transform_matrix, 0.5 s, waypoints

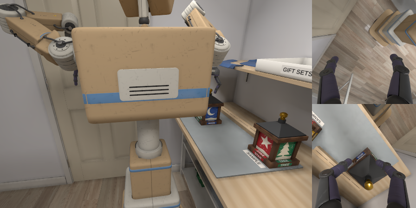R 298 -412 262, -8 7 -99, 69 72 -1, 60, tips 0 -39 146, 0 38 146. L 273 332 338, -1 0 -100, -72 -70 1, 126, tips 0 75 146, 0 -74 147. Base. Camera -604 41 543, 93 -12 -36, -13 -99 -1
right matrix: -0.719 0.689 -0.084 0.298 0.686 0.724 0.070 -0.412 0.109 -0.007 -0.994 0.262; gripper: 0.060; thumb: 0.000 -0.039 0.146; index: 0.000 0.038 0.146
left matrix: 0.695 -0.719 -0.007 0.273 -0.719 -0.695 -0.003 0.332 -0.002 0.007 -1.000 0.338; gripper: 0.126; thumb: 0.000 0.075 0.146; index: 0.000 -0.074 0.147
base: 0.000 0.000 0.000

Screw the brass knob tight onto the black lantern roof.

right matrix: -0.704 0.699 -0.130 0.260 0.694 0.715 0.088 -0.389 0.154 -0.028 -0.988 0.243
